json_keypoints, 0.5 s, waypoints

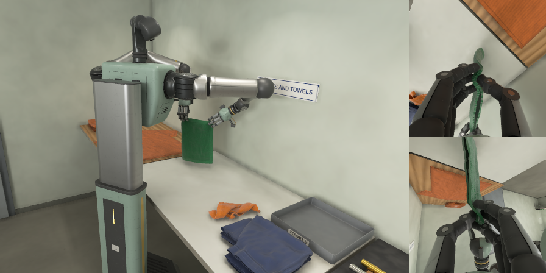R 502 -209 315, -2 81 -59, -100 -3 0, 3, tips 0 -10 145, 23 2 145, 0 12 149, -23 -6 144. L 501 -24 318, 0 0 -100, 100 2 0, 3, tips 0 7 143, 23 -6 144, 0 -13 147, -23 -6 145. Base. Camera -1009 -755 722, 89 35 -30, 37 -93 5
{"right": {"points": [505.1, -305.2, 385.7, 514.2, -208.2, 314.7, 490.7, -208.8, 314.7], "thumb": [0.0, -9.6, 145.0], "index": [23.0, 2.0, 145.2], "middle": [0.0, 11.6, 148.6], "ring": [-23.0, -6.0, 143.5]}, "left": {"points": [500.6, -24.7, 437.9, 512.4, -24.2, 318.0, 489.5, -24.7, 317.9], "thumb": [0.0, 7.3, 142.6], "index": [23.0, -6.4, 144.3], "middle": [0.0, -13.3, 147.0], "ring": [-23.0, -6.0, 144.9]}, "base": [0.0, 0.0, 0.000]}

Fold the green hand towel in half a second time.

{"right": {"points": [504.8, -305.5, 385.8, 512.1, -208.6, 314.7, 492.1, -209.1, 314.8], "thumb": [0.0, 4.8, 137.8], "index": [23.0, -2.5, 143.2], "middle": [0.0, -1.3, 142.8], "ring": [-23.0, -6.8, 143.1]}, "left": {"points": [500.3, -24.6, 438.0, 510.7, -24.1, 318.0, 490.7, -24.5, 317.9], "thumb": [0.0, -1.0, 138.6], "index": [23.0, -5.0, 143.8], "middle": [0.0, -4.0, 143.6], "ring": [-23.0, -4.4, 144.4]}, "base": [0.0, 0.1, 0.000]}
